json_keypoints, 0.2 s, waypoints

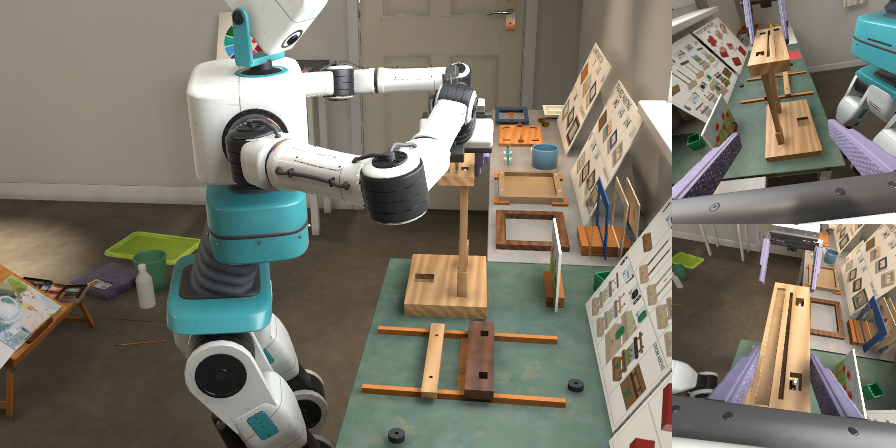R 435 -51 292, 20 70 -68, 96 -27 0, 68. L 495 195 236, -23 -83 -50, -96 27 0, 128. Base. Camera 62 -1485 796, 8 92 -38, 99 -11 -4
{"right": {"points": [411.2, -134.7, 374.3, 392.9, -38.6, 292.0, 477.4, -62.7, 292.1]}, "left": {"points": [523.6, 295.5, 295.9, 424.2, 215.5, 235.9, 566.6, 175.3, 236.1]}, "base": [0.0, 0.0, 0.000]}

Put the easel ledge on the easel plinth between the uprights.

{"right": {"points": [410.8, -136.0, 368.0, 397.4, -41.0, 286.1, 472.2, -62.3, 286.0]}, "left": {"points": [523.5, 295.5, 295.9, 424.1, 215.5, 235.9, 566.6, 175.3, 236.2]}}
